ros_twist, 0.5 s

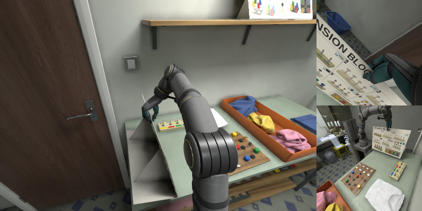R 464 45 1108, 0 -5 -100, 4 100 -5, 0, tips 13 34 104, 21 43 106, 6 44 105. Base. Camera 26 135 1482, 80 -22 -56, -27 -96 0

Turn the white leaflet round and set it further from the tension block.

twist: {linear: {x: 0.000, y: 0.015, z: -0.053}, angular: {x: -0.07, y: 0.01, z: 0.03}}
gripper: {position: 0.000}
thumb: {thumb_x: 0.000, thumb_y: 0.000, thumb_z: 0.000}
index: {index_x: 0.000, index_y: 0.000, index_z: 0.000}
middle: {middle_x: 0.000, middle_y: 0.000, middle_z: 0.000}
cmd_vel: {linear: {x: 0.000, y: 0.000}, angular: {z: 0.000}}
